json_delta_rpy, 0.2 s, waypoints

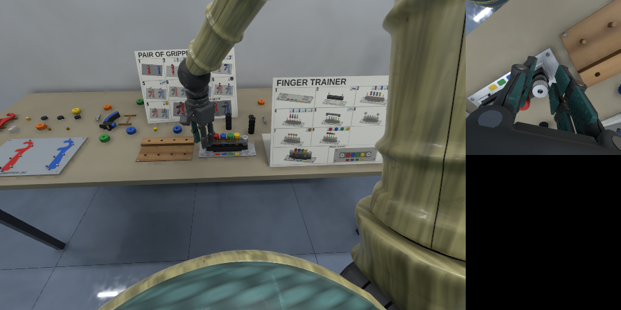R 637 -72 78, 1 0 -100, 88 47 1, 30. Base. Head -17 46. Camera 127 -24 511, 67 -20 -72, -29 -96 0

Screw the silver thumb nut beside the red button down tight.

{"arm": {"position": {"x": -2.6, "y": -1.7, "z": -0.2}, "rotation": {"roll": 0.0, "pitch": 0.0, "yaw": 6.7}, "grip": 0.18}, "base": {"forward": -0.2, "left": 0.1, "turn_left": 0.0}}
